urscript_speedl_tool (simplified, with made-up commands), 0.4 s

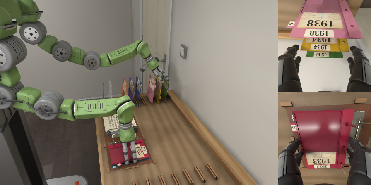R -62 692 723, 3 100 1, -24 0 97, 121, tips 18 -69 147, 18 68 147, -18 68 147, -18 -68 147. L 143 532 1257, 54 83 13, -25 0 97, 126, tips 19 77 145, 18 -76 145, -18 -77 145, -18 77 145. Base. Camera 719, -1 46 89, 100 1 0

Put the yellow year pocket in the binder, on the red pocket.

right: speedl(in_tool([0.000, 0.000, 0.000, 0.00, 0.00, 0.00]), a=5)
right: rq_move(4)
right: set_thumb([0.000, -0.015, -0.003])
right: set_index([0.000, 0.030, -0.007])
right: set_middle([0.000, 0.032, -0.007])
right: set_ring([0.000, -0.036, -0.007])
left: speedl(in_tool([-0.001, -0.001, 0.001, 0.00, 0.00, 0.00]), a=5)
left: rq_move(27)
left: set_thumb([0.000, -0.030, 0.003])
left: set_index([0.000, 0.025, 0.003])
left: set_middle([0.000, 0.030, 0.003])
left: set_ring([0.000, -0.028, 0.003])
set_base([0.000, 0.000, 0.000])
